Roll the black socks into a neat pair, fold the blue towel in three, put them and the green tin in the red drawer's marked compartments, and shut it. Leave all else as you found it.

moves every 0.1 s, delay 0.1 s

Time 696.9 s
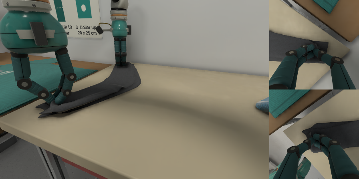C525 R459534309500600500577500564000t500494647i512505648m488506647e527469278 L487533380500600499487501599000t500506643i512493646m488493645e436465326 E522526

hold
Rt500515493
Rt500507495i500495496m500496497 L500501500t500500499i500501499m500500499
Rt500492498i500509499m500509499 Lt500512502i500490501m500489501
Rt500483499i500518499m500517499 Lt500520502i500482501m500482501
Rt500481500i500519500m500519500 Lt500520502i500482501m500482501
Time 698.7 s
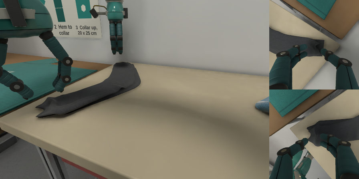C525 R456527305503600504577495563032t500475646i512524647m488524646e524464278 L483518379502600501492499600036t500527646i512474646m488474646e429458325 E522526

L469484493505515495500
L467484493505516495500
L466484493505516495500
L465484493505516494500
L465484493504516494500
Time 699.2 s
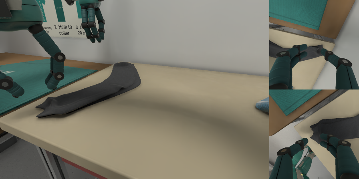C525 R455525304504600504577495563032t500475646i512524647m488524646e524463277 L468509376511599509517489598036t500527646i512474646m488474646e407453316 E522526

L468485493504514495500
L481490495503509497500
hold
L500500501
hold
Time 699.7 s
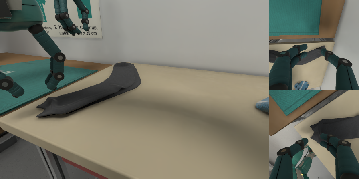C525 R455525304504600504577495563032t500475646i512524647m488524646e524463278 L454502373522597513538480590036t500527646i512474646m488474646e394450308 E522526

R500502500500499499500
R502514504500494500500
R504527507500491500500
R503528506500494500500e500513500
R501521502e498508500
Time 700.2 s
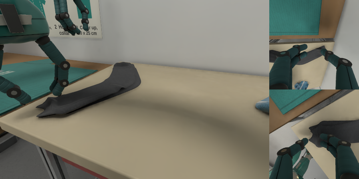C525 R456531305504600504572494569032t500475646i512524647m488524646e524467277 L454502373522597512537480591036t500527646i512474646m488474646e394450308 E522526

R500511500
hold
hold
Rm500500501
hold
R500503500500500499500t500505500i500496501m500496501
